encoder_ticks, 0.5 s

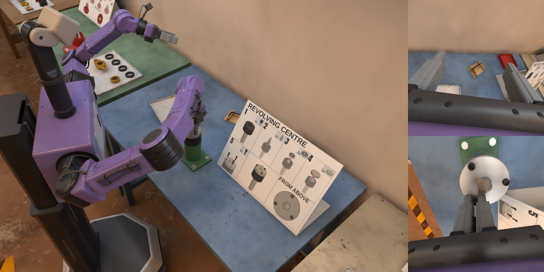R joints 123 16 69 95 93 93 -77, 458 1 979, 0 0 -100, 88 48 0, 9. L joints 143 110 73 130 65 72 16, 472 401 1152, 90 -18 -39, -3 -93 35, 94. Torso joints 682. Base. Camera 281 -899 1883, 17 68 -71, 97 -25 -1
3442,2231,2832,3124,3107,3107,1170,9,3676,3304,2880,3529,2785,2868,2227,94,682,0,0,2048

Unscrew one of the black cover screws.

3430,2232,2843,3120,3092,3123,327,0,3676,3304,2880,3529,2785,2868,2227,94,682,0,0,2048
